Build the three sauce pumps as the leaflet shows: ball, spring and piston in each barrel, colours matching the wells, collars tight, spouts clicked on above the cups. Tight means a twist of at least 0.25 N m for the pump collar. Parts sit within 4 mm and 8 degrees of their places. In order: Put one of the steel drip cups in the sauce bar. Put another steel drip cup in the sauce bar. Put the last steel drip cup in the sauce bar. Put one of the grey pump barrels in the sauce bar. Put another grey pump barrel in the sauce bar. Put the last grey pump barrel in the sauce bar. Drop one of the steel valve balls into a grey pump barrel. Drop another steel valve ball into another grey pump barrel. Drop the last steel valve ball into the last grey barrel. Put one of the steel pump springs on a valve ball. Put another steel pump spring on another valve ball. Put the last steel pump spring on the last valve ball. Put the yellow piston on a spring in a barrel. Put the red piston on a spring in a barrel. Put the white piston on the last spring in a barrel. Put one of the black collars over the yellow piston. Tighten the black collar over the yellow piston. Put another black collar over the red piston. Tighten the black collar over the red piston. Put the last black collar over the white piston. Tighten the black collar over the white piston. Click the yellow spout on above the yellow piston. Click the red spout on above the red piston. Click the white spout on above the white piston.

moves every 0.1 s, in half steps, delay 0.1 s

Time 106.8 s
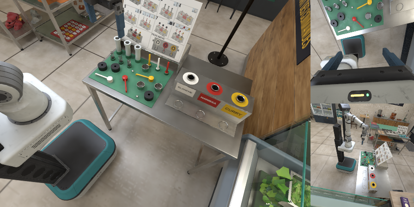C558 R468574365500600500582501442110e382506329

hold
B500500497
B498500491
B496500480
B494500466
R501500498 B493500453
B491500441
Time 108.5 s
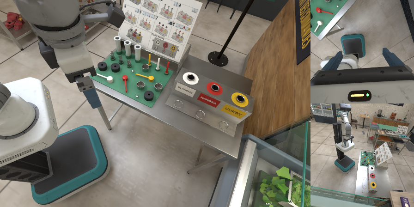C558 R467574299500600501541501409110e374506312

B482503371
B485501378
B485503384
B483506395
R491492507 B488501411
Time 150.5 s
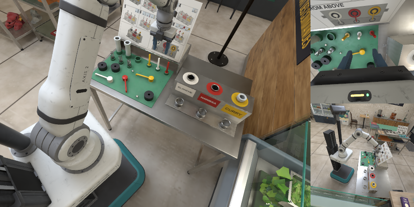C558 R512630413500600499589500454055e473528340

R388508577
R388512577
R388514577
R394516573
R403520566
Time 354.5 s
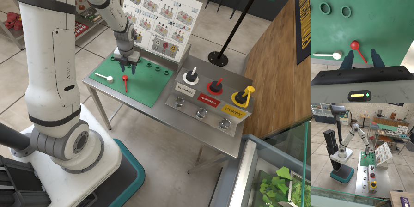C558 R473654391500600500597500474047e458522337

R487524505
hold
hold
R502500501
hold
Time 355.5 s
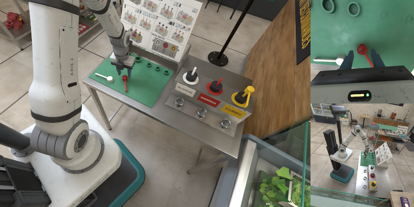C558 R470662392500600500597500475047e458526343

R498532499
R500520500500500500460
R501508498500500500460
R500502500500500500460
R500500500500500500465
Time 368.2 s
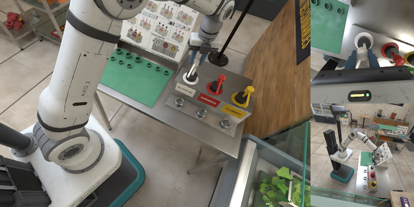C558 R556616375500600500600500494030e488524320

hold
hold
hold
R498508499502498501500
R499516497
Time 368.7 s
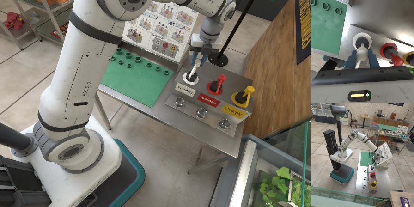C558 R556616375500600500600500494030e488524320

R501522498
R500524500
R500522500
R498522499
R500520500
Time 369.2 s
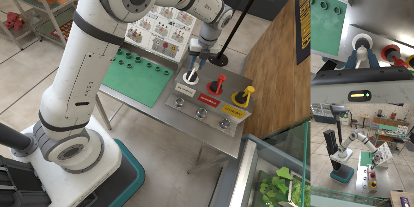C558 R556622375500600500600500495030e489525321

R500520500
hold
hold
R498510499497500501500
R496502498
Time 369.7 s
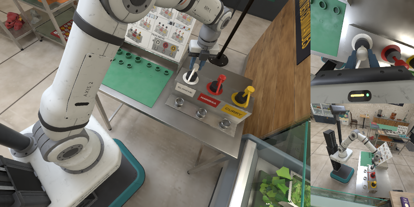C558 R556622375500600500600500495030e489525321

R498500499
hold
R498500499499500502500
hold
hold
R498500499499500502514
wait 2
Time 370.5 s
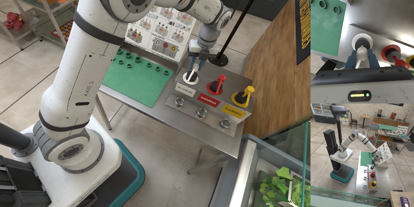C558 R556622375500600500600500495030e489525321

hold
hold
hold
R501490498
R501472498
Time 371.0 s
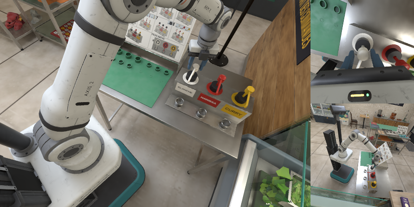C558 R556621375499600499600501495044e489525321

R497452497
R492440492
R477438477500500500536
R459438457
R441444439
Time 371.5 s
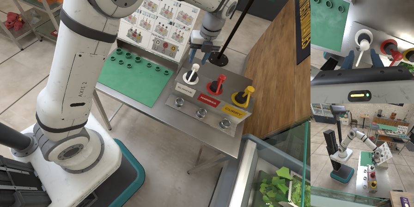C558 R552608370500600500600500495052e482519315

R429452425
R426466424
R432474430
R447482445
R464488461
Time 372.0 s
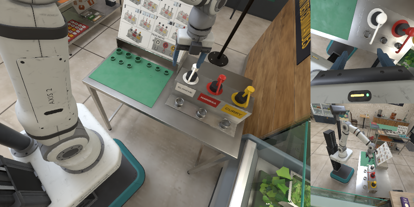C558 R535599353500600500600500495080e464510301

R480494476
R489498489
hold
hold
hold
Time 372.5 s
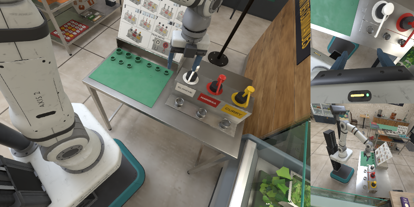C558 R532598350500600500600500495080e461509298

hold
hold
hold
hold
hold
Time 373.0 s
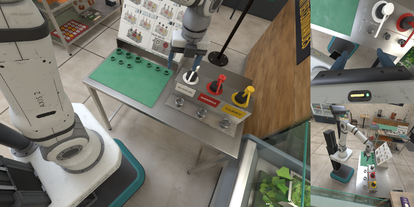C558 R532598350499600500600501495080e461509298

done
